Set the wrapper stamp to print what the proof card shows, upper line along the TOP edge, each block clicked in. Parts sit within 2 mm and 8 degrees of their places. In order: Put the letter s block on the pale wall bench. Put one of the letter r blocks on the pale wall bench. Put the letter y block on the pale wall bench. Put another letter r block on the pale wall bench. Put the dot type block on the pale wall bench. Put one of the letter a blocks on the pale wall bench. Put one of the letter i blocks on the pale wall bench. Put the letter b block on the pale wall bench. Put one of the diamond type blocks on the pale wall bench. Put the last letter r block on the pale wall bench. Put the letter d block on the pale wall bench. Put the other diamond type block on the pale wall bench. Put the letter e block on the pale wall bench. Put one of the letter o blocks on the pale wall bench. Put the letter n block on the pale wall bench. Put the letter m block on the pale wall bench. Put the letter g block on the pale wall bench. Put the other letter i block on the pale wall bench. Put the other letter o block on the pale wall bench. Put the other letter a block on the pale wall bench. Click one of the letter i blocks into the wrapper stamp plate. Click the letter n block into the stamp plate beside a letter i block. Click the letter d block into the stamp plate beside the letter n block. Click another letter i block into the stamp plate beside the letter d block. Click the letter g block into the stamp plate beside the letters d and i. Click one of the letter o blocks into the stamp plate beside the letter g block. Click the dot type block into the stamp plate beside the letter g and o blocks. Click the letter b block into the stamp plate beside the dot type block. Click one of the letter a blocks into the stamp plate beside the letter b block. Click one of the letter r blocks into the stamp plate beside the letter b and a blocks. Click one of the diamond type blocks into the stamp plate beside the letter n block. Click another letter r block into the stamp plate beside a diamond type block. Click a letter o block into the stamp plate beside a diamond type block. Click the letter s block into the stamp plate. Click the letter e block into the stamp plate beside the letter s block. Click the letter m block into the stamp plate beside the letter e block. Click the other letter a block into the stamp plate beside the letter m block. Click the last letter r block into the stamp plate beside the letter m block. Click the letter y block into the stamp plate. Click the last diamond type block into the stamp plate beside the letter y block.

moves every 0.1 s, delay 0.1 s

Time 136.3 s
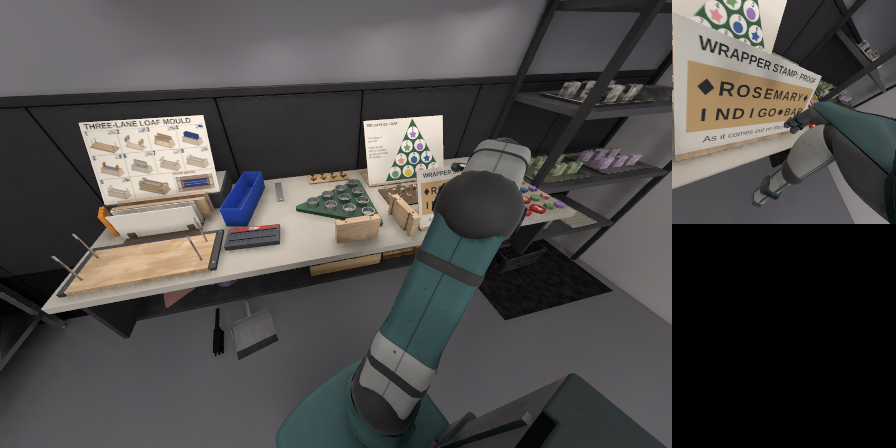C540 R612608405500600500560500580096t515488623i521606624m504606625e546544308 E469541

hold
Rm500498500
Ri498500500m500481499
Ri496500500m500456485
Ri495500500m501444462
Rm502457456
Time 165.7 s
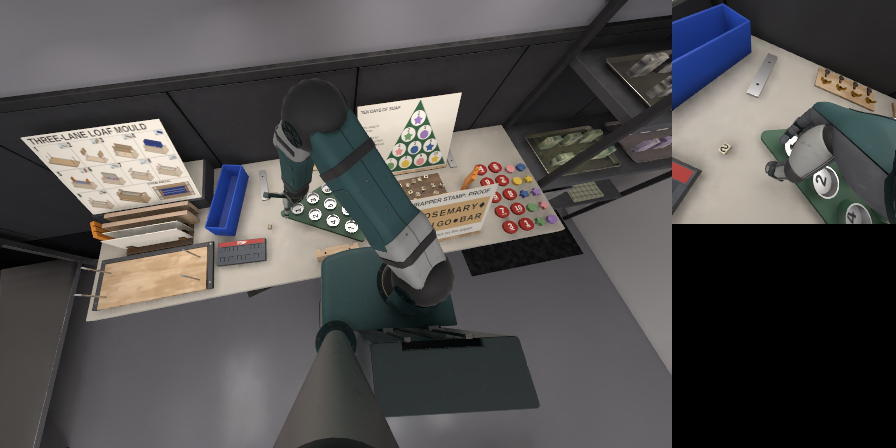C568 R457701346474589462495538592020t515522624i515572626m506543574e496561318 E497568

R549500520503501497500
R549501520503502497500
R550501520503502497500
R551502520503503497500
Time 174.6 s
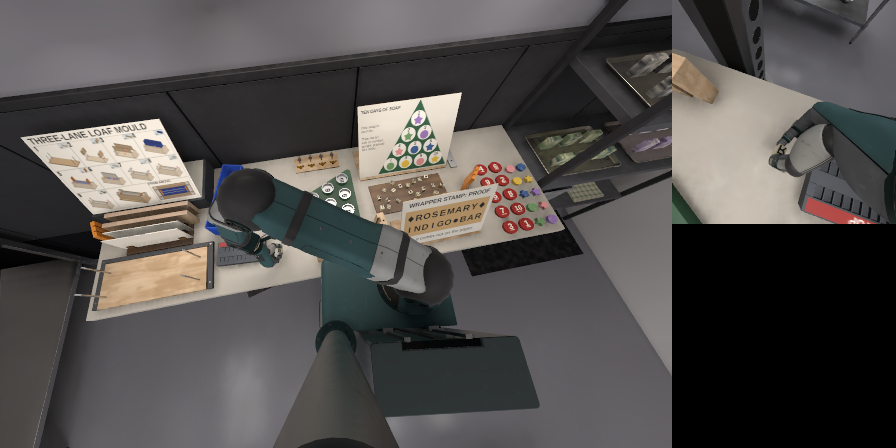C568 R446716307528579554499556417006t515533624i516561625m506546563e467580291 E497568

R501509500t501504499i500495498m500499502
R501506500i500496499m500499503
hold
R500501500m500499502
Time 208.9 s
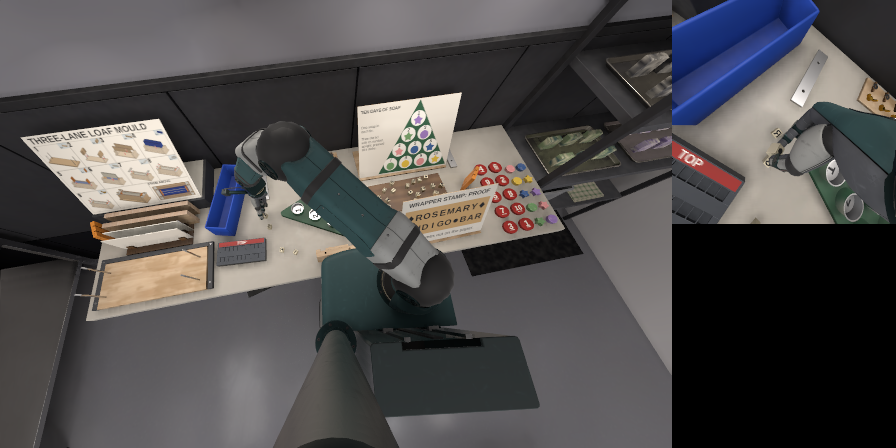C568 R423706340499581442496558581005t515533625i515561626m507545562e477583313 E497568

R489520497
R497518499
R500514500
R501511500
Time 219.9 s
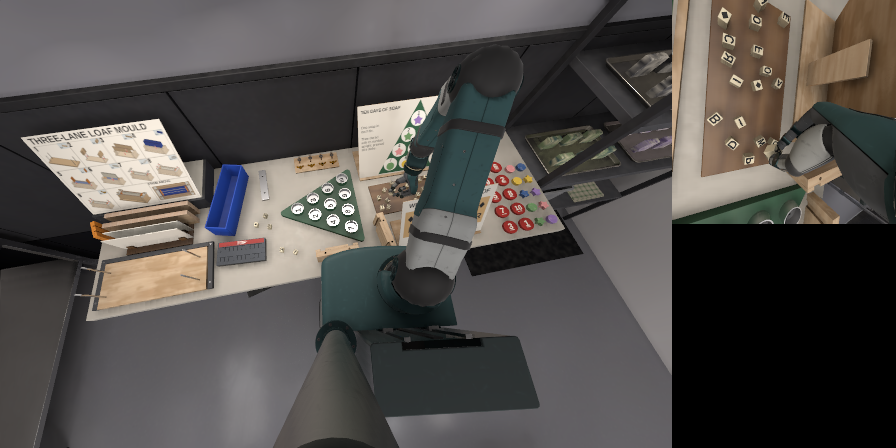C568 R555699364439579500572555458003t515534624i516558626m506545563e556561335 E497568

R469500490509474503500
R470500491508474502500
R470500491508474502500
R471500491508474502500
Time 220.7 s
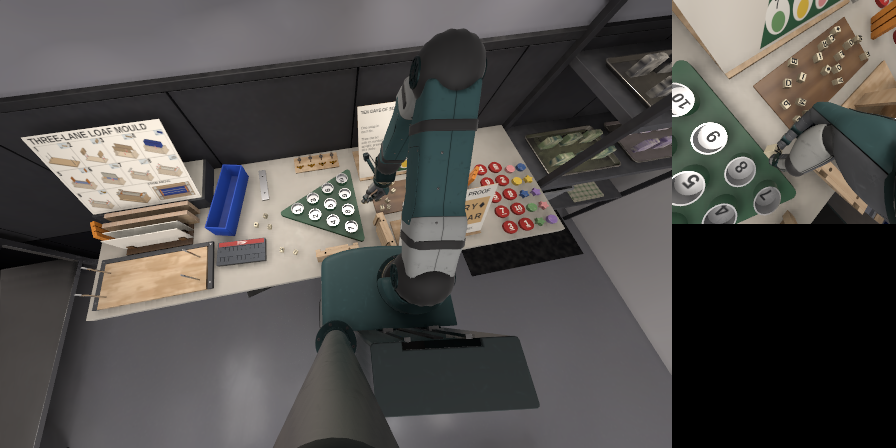C568 R528700355446579472572561533003t515534624i516558626m506545563e538555332 E497568

R470500490507474500500
R470500490508474500500
R470500490508474500500
R469500490508474500500
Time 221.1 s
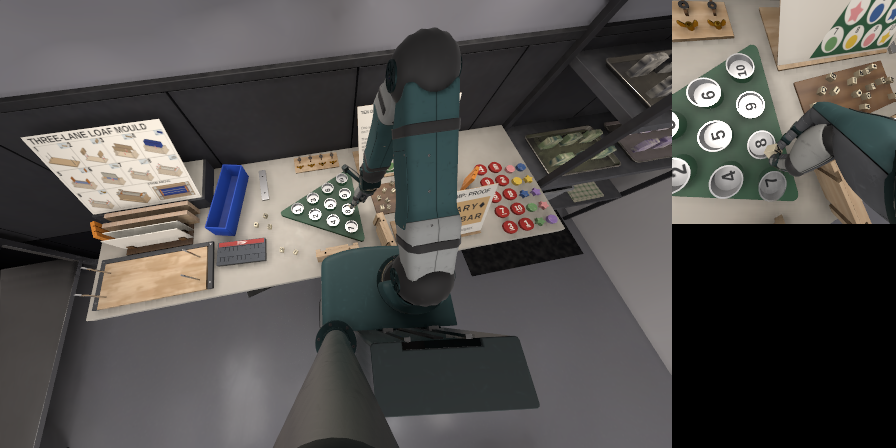C568 R516700350459583462551555566003t515534624i516558626m506545563e528554330 E497568

R469500489507474500500
R469500488507474500500
R469501488508475500500
R468501488509475500500
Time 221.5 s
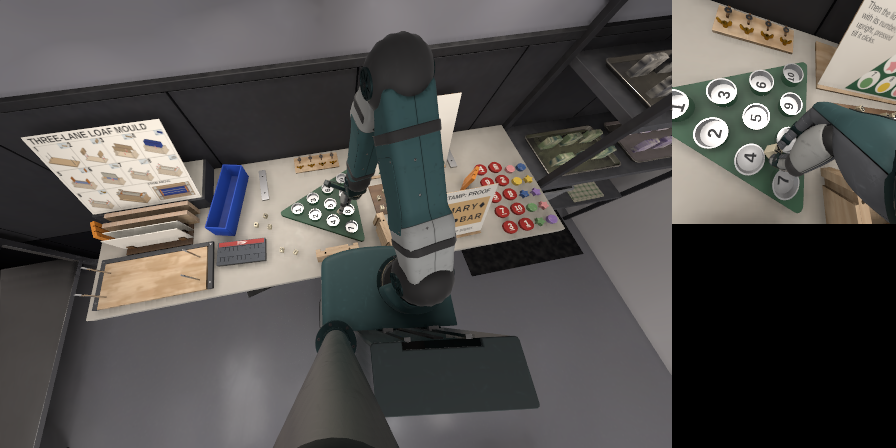C568 R504700345475588458520547586003t515534624i516558626m506545563e519555327 E497568

R468500487508474500500
R468500486508474500500
R468501486509475500500
R468501486509475500500
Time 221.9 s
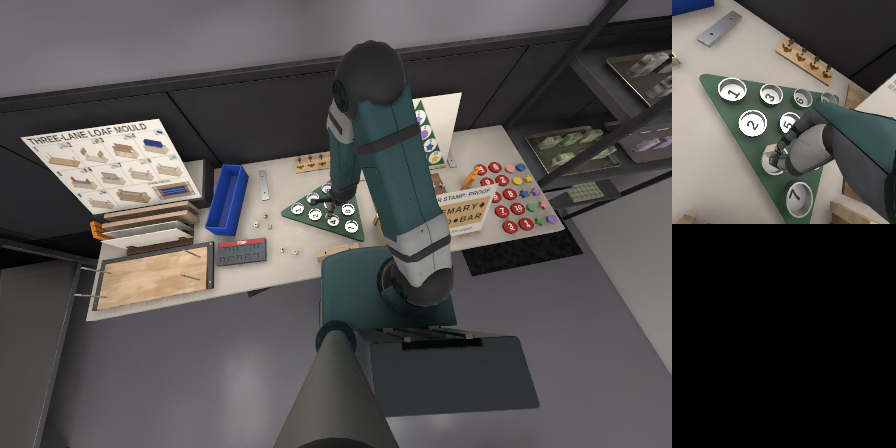C568 R491701340491593464485535592003t515534624i516558626m506545563e509555322 E497568

R468501485509475500500t502511497
R468501485510475500500
R468501485510475501500
R467502484510475501500
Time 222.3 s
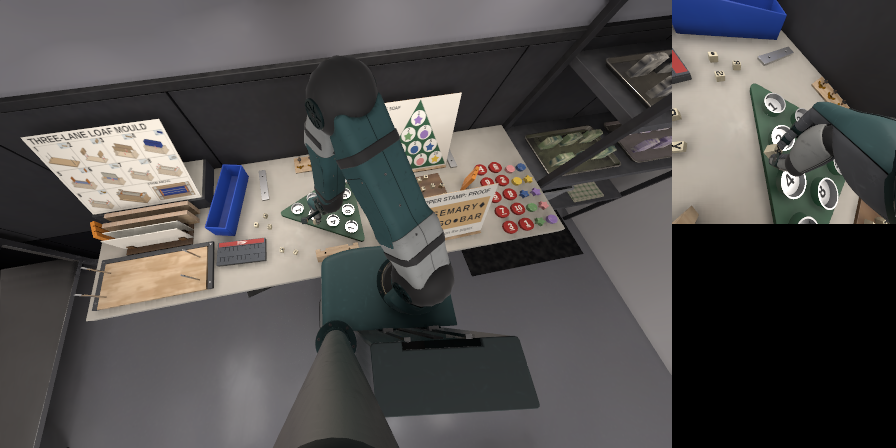C568 R477701334505598479446520582003t515534624i516558626m506545563e499557317 E497568

R467503483511475501500
R467503483511475501500
R467504483511476501500
R468506483512477501500
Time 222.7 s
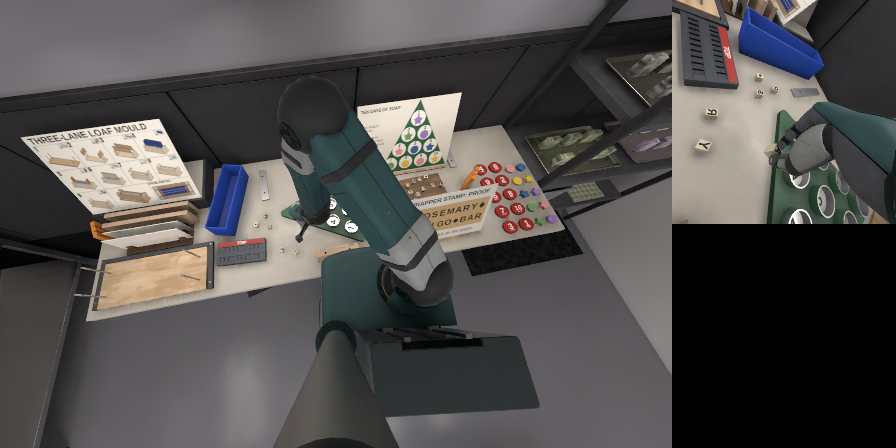C568 R463703328509600498419508558003t515534624i516558626m506545563e490560311 E497568

R470508485511478501500
R472510486510481501500
R477512488509485501500
R483515490507488501500
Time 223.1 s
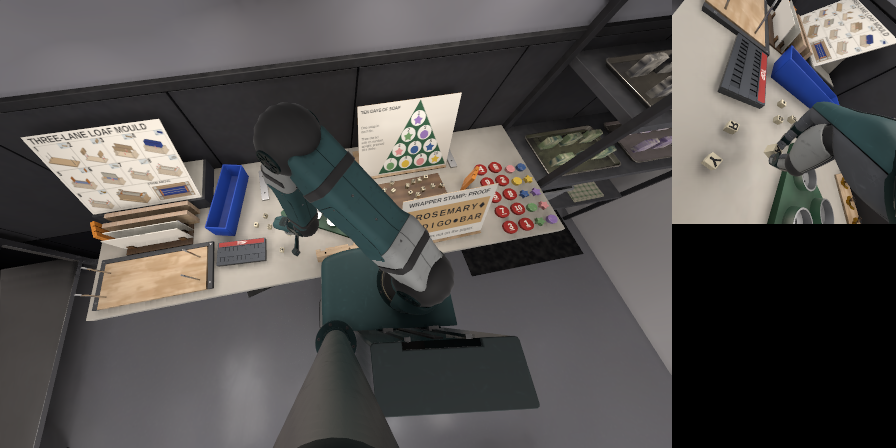C568 R453706324506599514406500535003t516534624i516558626m506545563e481567306 E497568

R489518494504493501500
R496519497
R499516499
R500512499
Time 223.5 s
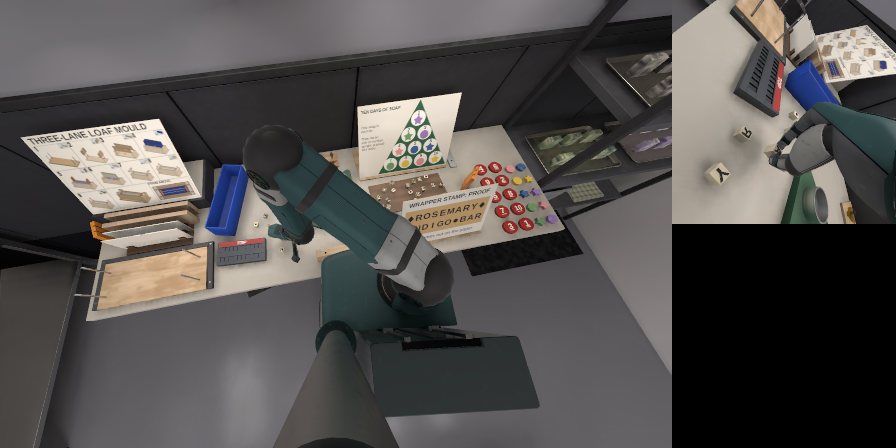C568 R449715322504598520404498527003t516534624i516558626m506545563e477575307 E497568

R500509499
R500506500
R500503500
hold
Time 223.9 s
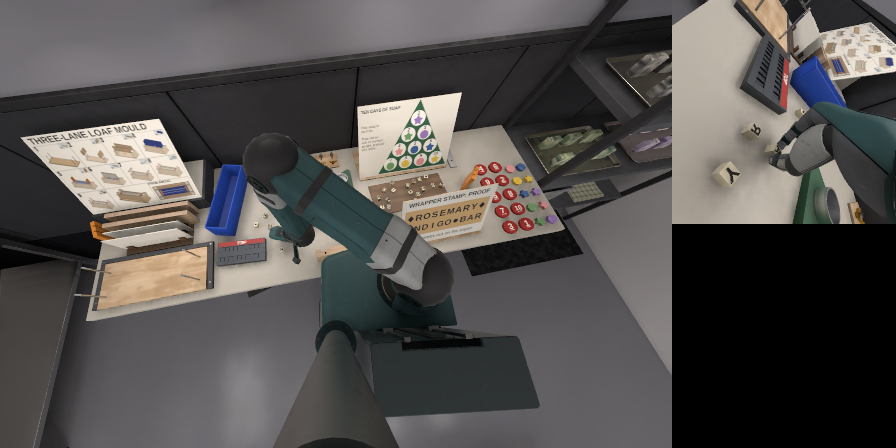C568 R449718322504598520404498527003t516534624i516558626m506545563e475578307 E497568

hold
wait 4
Rt501505498i501495498
Rt500501500i500499500
Rt500498500i500502500
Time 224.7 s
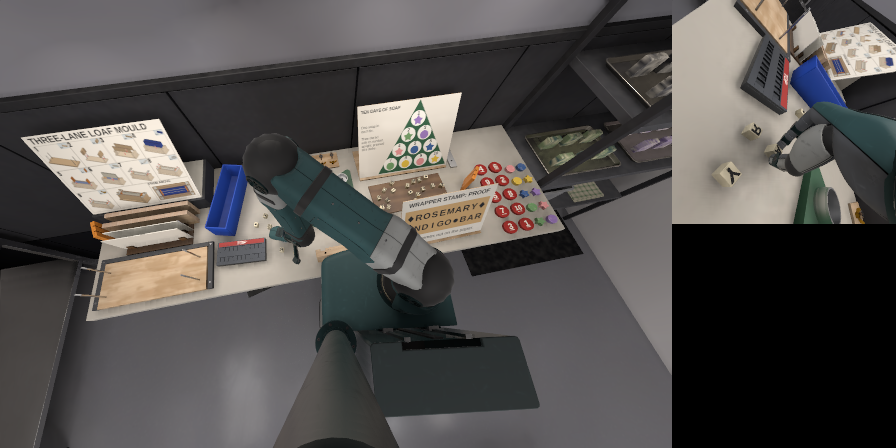C568 R449718322503598520404498527004t515533624i516559626m506545563e475578307 E497568

Rt500496500i499504500
Rt500490500i499512499m500500502
Rt500488500i499515499m500497504
Rt500493500i500510500m500500505
Ri500503500m500499508
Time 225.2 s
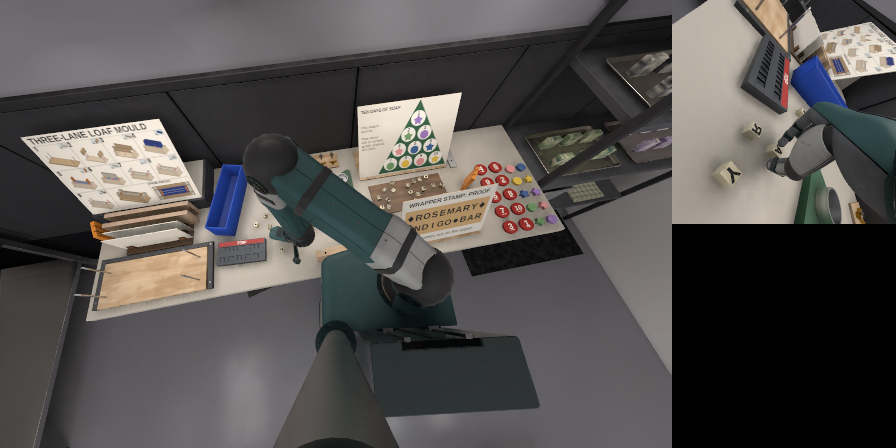C568 R449718322504598520404498527021t515522624i515572625m506543566e475578307 E497568

hold
Rm500500506
R500495500m500500502
R501485500m500500502
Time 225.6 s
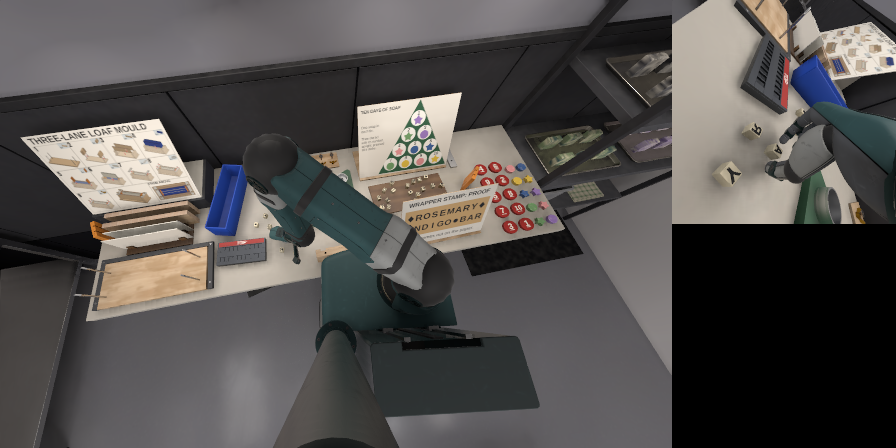C568 R449717322504598520404498527021t515522624i515572625m506543573e476577307 E497568

R506475502500502500500
R514468507498506500500
R525470513496512501500
R537480519494517501500
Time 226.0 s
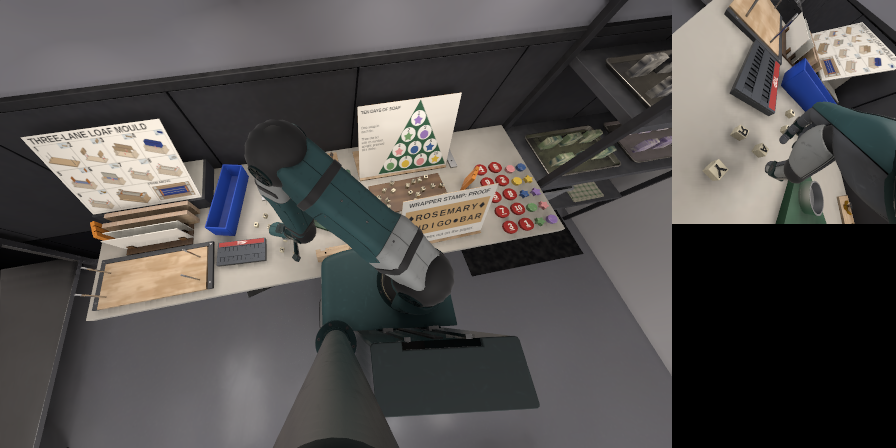C568 R453706324504598517406498533020t515522624i515572625m506543574e484565307 E497568

R544488523494521502500
R547492525493523502500
R549495526493524502500
R550497526494525502500
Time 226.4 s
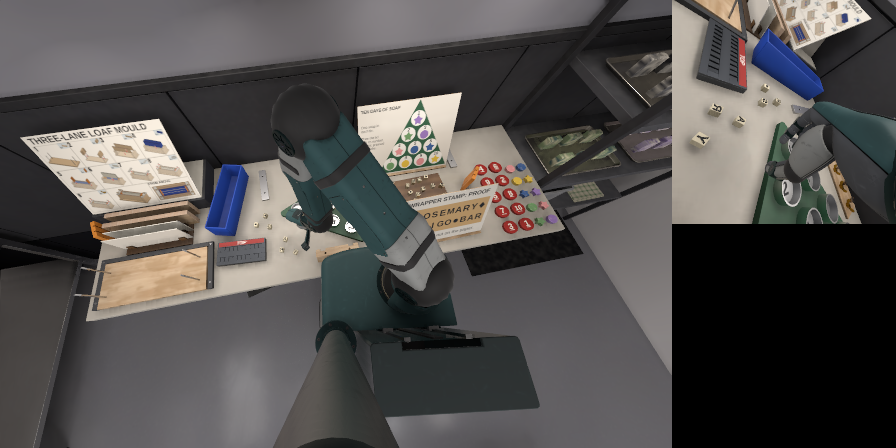C568 R471701332505600506421500561020t515522624i515572625m506543574e495560316 E497568

R550498526494525503500
R549498525495525503500
R549499525495525503500
R549499524495525503500
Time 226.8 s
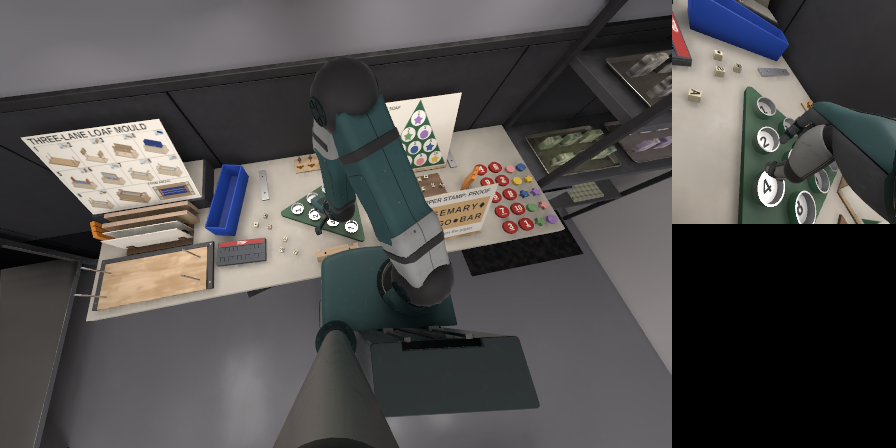C568 R491700342500600496449504586020t515522624i515572625m506543574e509558325 E497568

R550499524495525503500
R550499524496525504500
R550499524496525504500
R550500523496525504500
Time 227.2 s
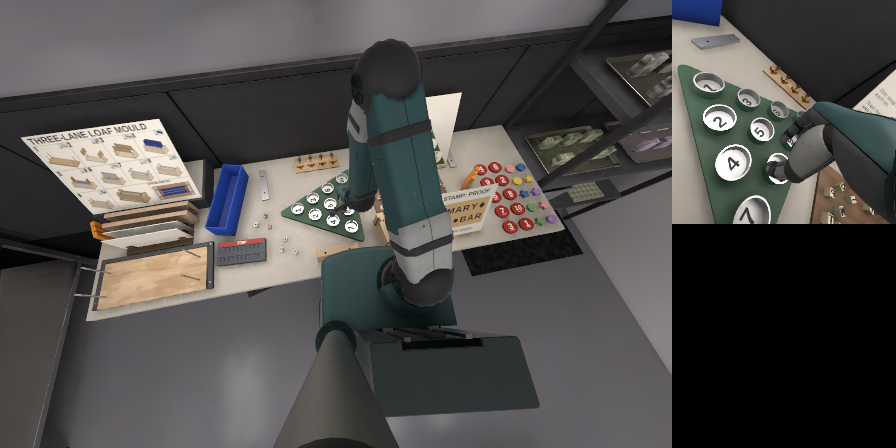C568 R513699353490599489489510599020t515522624i515572625m506543574e525557331 E497568

R551500523497526504500
R552500524497526505500
R553500524497525505500
R554501523497524505500
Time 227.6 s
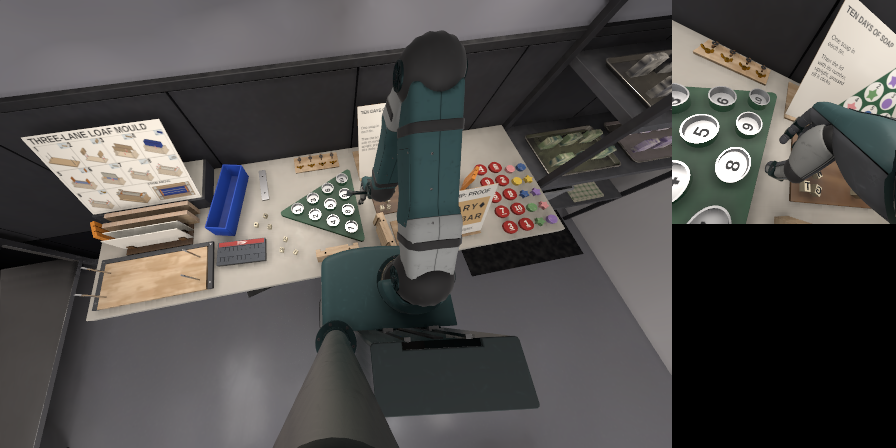C568 R530699362479597490522515596020t515522624i515572625m506543574e541557333 E497568

R553502522498523505500
R551504521498522505500
R546506519498519504500
R540507516499516503500
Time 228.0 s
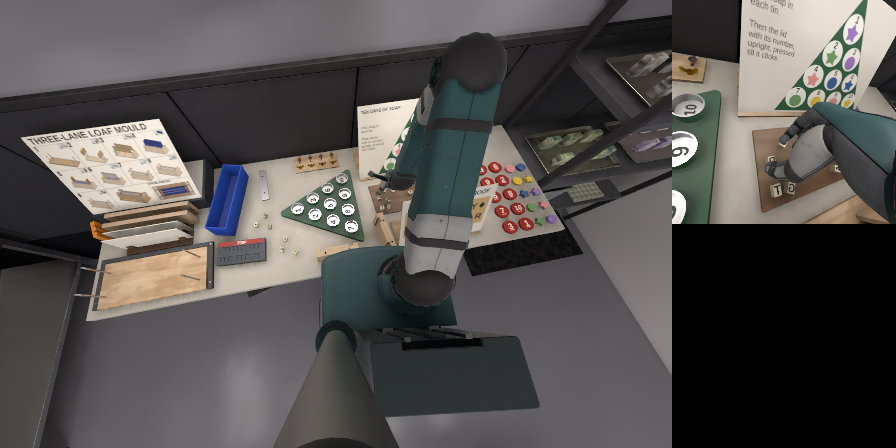C568 R551700372469595495552521583020t515522624i515572625m506543574e554559334 E497568

R532509512500513503500
R525510509500509502500
R518511507500506501500
R512511504500504501500
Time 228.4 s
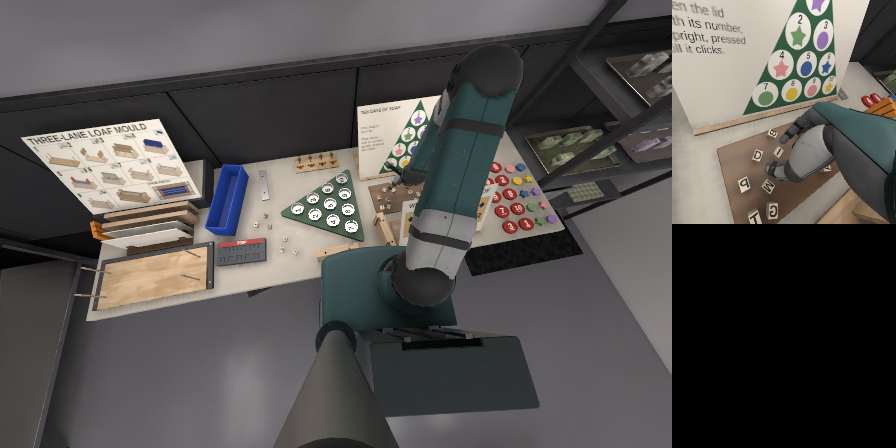C568 R563705378465594500565525572020t515522624i515572625m506543574e561563336 E497568

R507510501
R504508501500501500500
R502506500
hold
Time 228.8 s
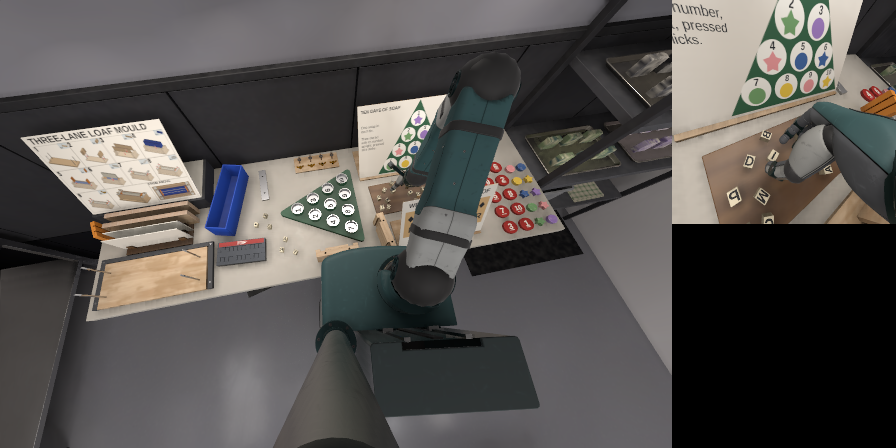C568 R565708378464593500566525570020t515522624i515572625m506543574e562567338 E497568

hold
hold
R500500500
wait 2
R499507500t500502500i500498500
R499513500t500506499i500494499m500500499
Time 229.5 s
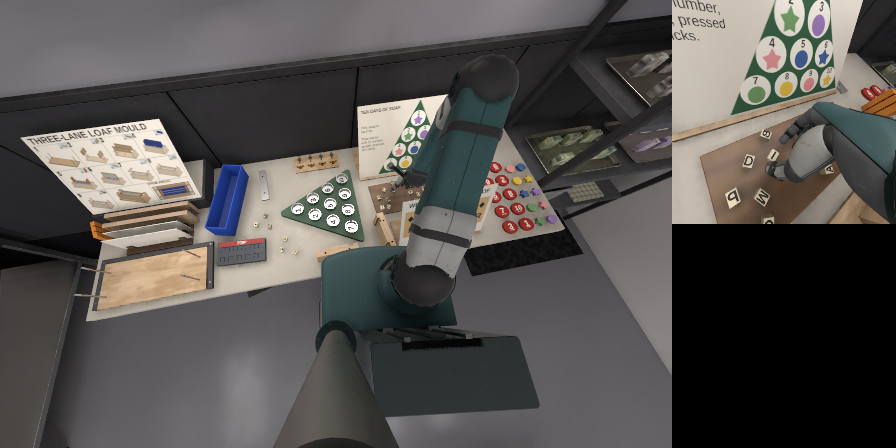C568 R565709378464593500566525570020t515522624i515572625m506543574e562568339 E497568

R500514500t500501500i500499500m500501500
R500512500t500505499i500496499m500500499
R500509499t500499500i500500501m500500501
R500506500t500504499i500496499m500500499
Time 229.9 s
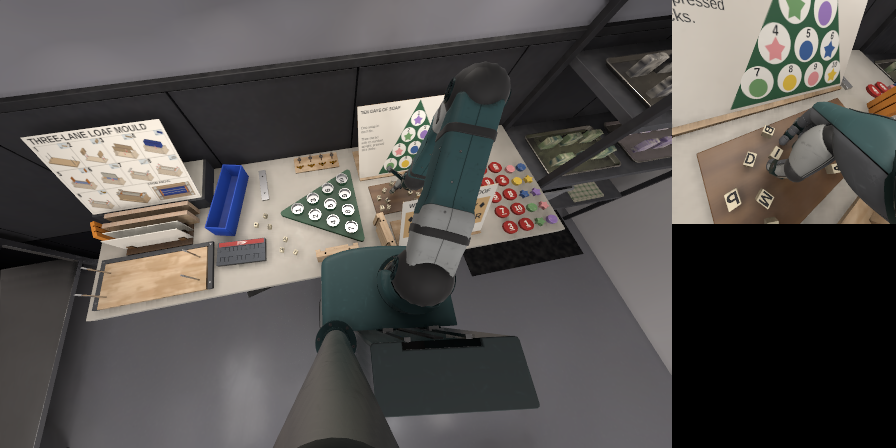C568 R564715378464593500566525571014t515526624i515568625m507543574e563573341 E497568

R500504500t500507499i501492499m500500497
Rt500500501i500499500m500500501
Rt500502500i500497500m499500500
Rt500496501i499505501m500500502
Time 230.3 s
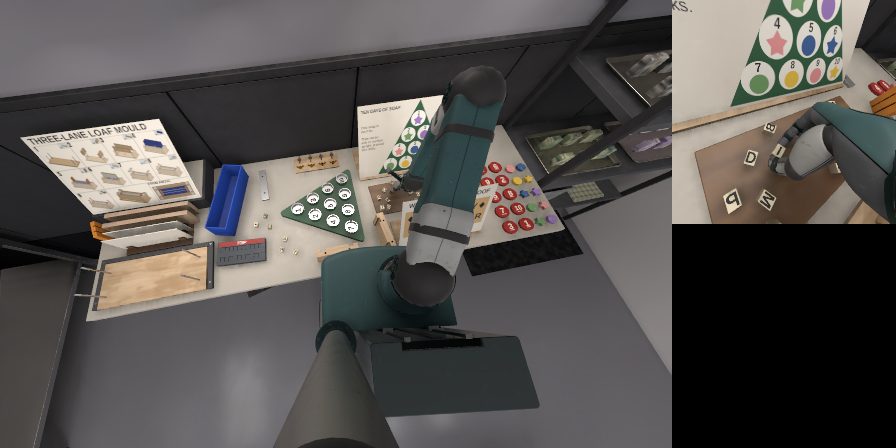C568 R564716378464593500566525571010t515529624i516564625m507543573e563574342 E497568

hold
Ri500503501
Ri500501500
hold
Rt500505500i500494500
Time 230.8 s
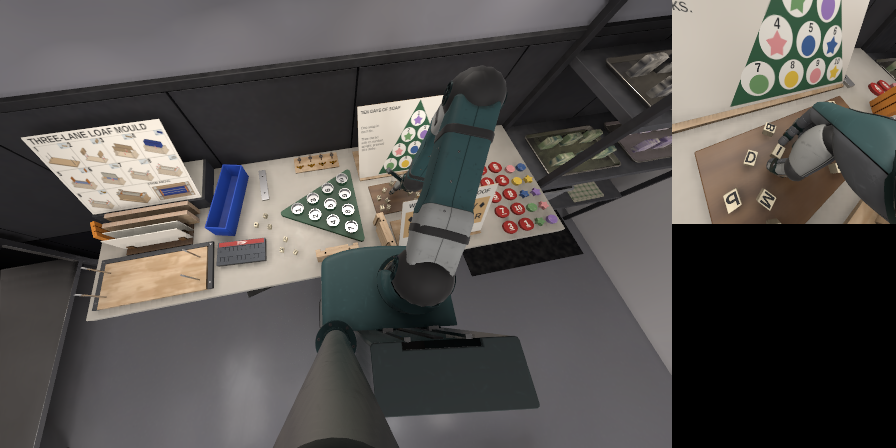C568 R564716378464593500566525571014t515526624i515567625m507543574e563574342 E497568

Ri500495500
Rt500505500i500495500
Rt500504500i501494500
Rt500500499i500498500
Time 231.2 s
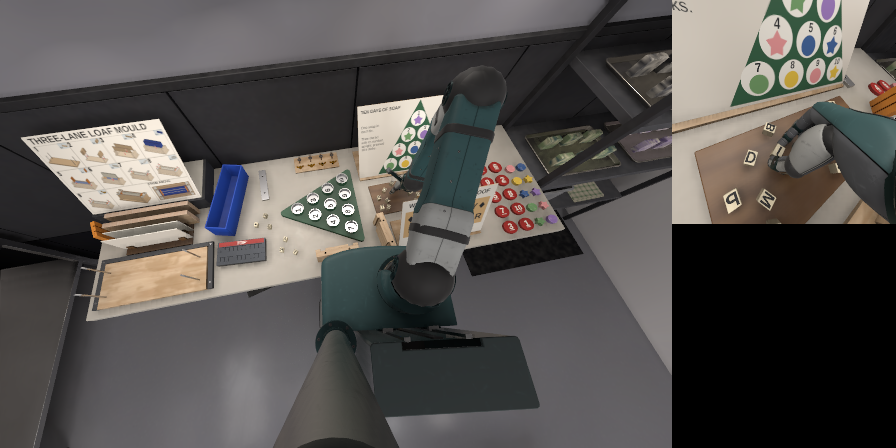C568 R564716378464593500566525571007t515531625i516563626m507543574e563574342 E497568

Rt500504499i500495498m500500499
Rt501508498i501492497m500500497
Rt501510497i502490496
R500498500m500500497
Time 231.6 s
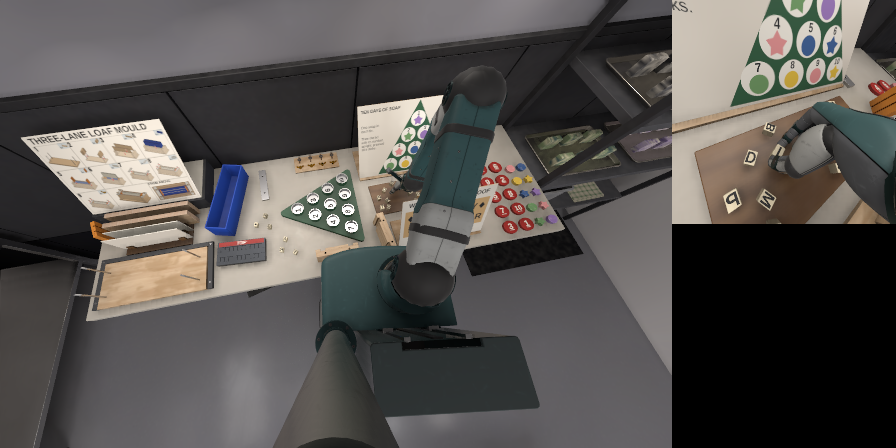C568 R564716378464593500566525571005t516532624i516561625m507543571e563574342 E497568

R500490500t500510497m500500497
R499480499m500500497
R491472495500500501500m500500497
R481469490500499501500
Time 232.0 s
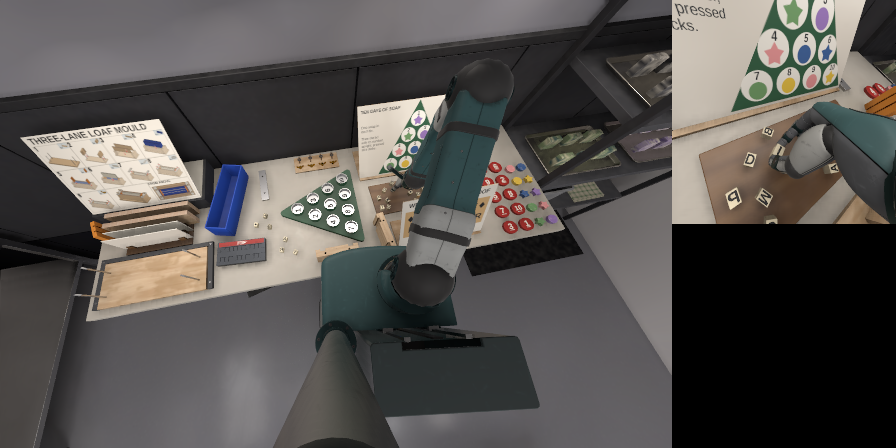C568 R563708377464593501566525571005t515532624i516561625m507544568e561566338 E497568

R469476484500498502500t502509498m500500497
R459485480500497503500
R454492478500496504500
R452496477500496504500m500501497
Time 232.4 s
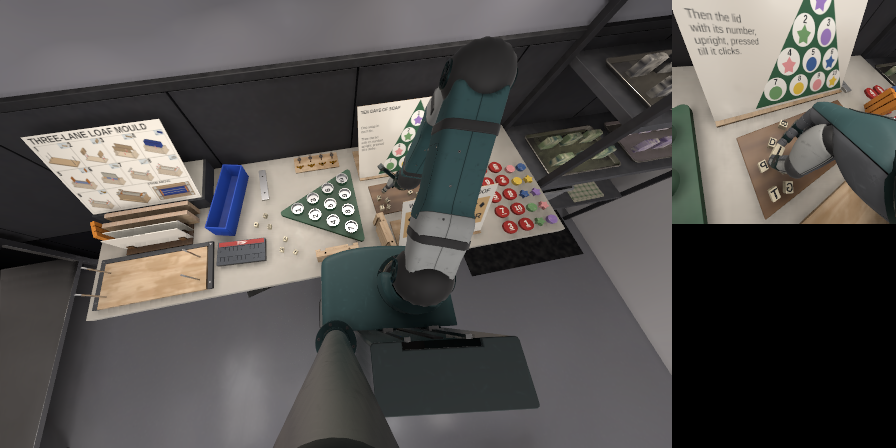C568 R547700369460592499562527574005t516532624i516561625m507544565e552558334 E497568

R451499477499495504500
R451500477499494504500
R451500477499493504500
R451500477499493504500
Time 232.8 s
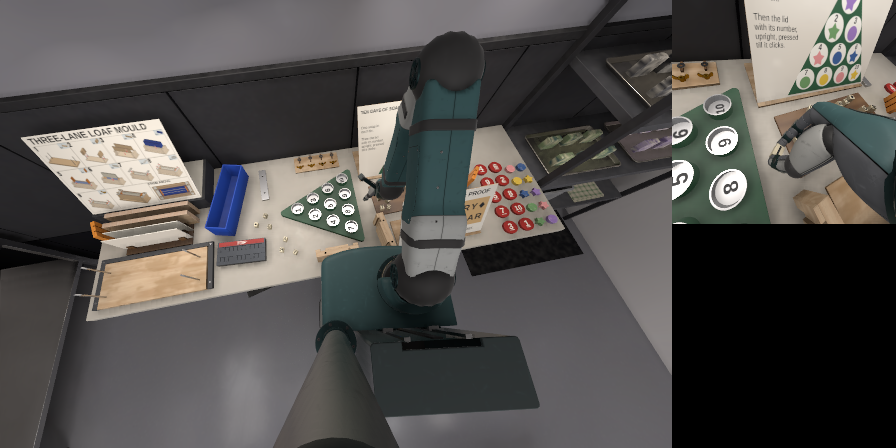C568 R527700358455589495554531578006t516532624i516561625m507545563e538557334 E497568

R450501476499492504500
R450501476499491504500
R450501477498491504500
R450502476498491504500
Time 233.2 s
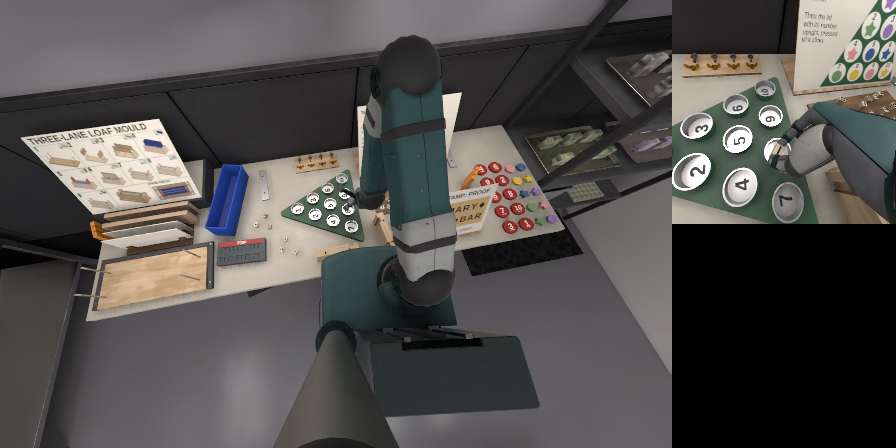C568 R507700348452587487542535584006t516532624i516561625m507545563e522558331 E497568

R450502476498491504500
R450501476498491503500
R450502476498490503500
R450503475497491503500
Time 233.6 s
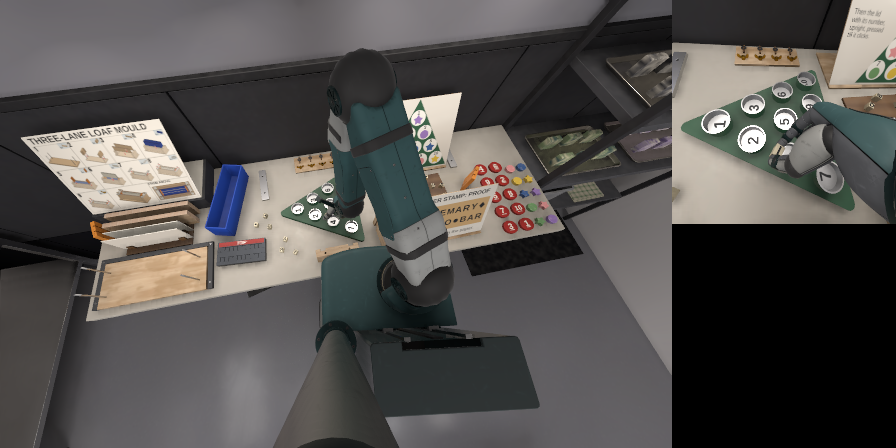C568 R487701337451584478528540588006t516532624i516561625m507545563e507559324 E497568

R450504475497492503500
R451506476497492503500
R453509477498492502500
R457513478498493502500
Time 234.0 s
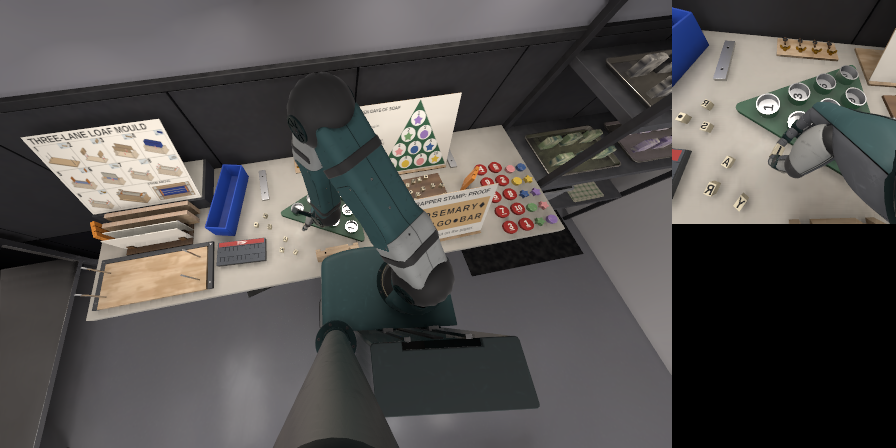C568 R465705326451581467514544588006t516532624i516561625m507545563e493562315 E497568

R467518483498496502500
R479521489499498501500
R490521494
R497518498
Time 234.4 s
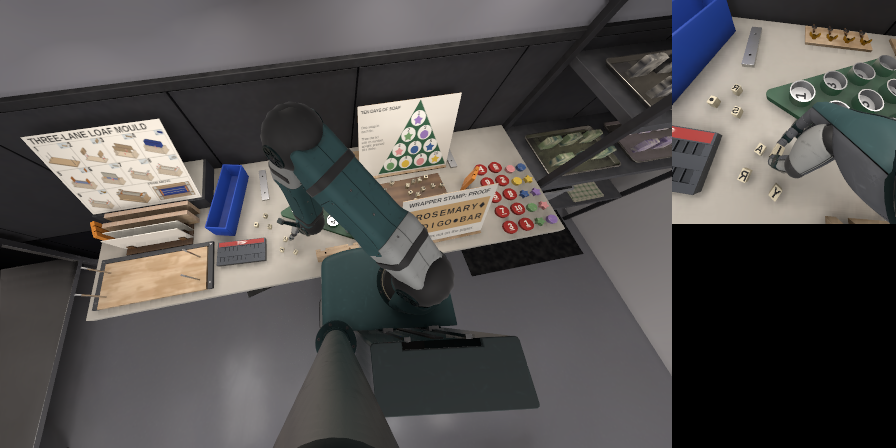C568 R457713321451580464511546588006t516532624i516561625m507545563e484570313 E497568

R499514499500500500500
R500511500
R500508500
R501505500
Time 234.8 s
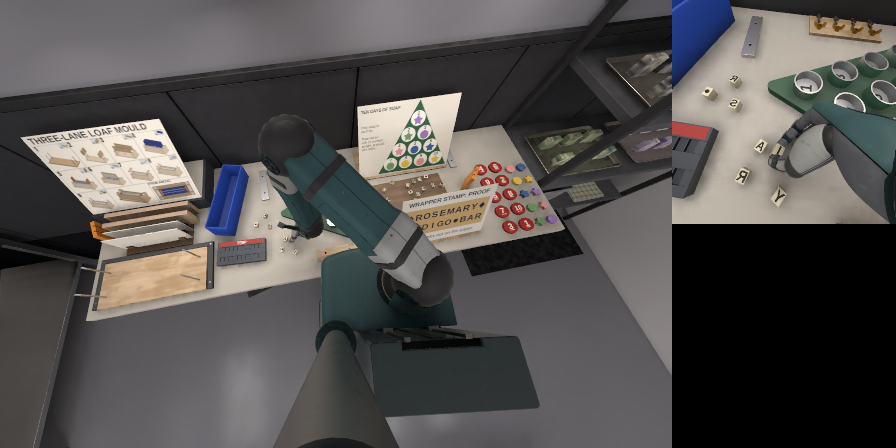C568 R457718321451580464511546588006t516532624i516561625m507545563e481576314 E497568

R501503500
hold
hold
hold
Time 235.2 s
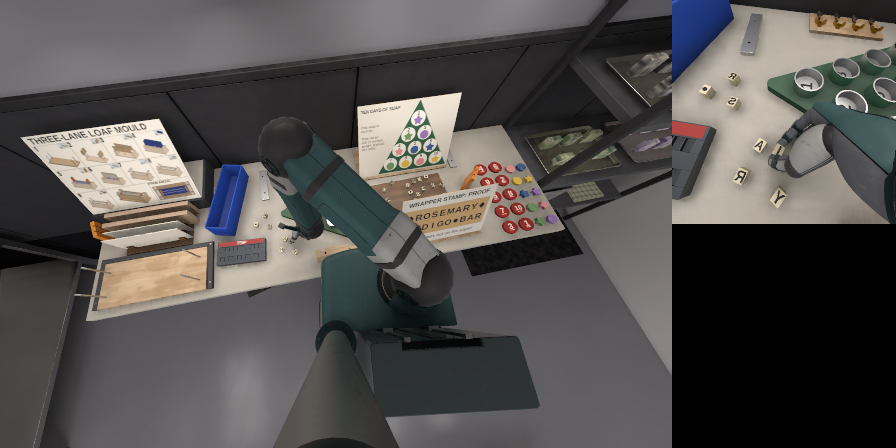C568 R457718321451580464511546588006t516532624i516561625m507545563e481576315 E497568

hold
Rt500505499i500495499
Rt500499500i500499500
Rt500498500i500502500
R500500500t500496500i500504500
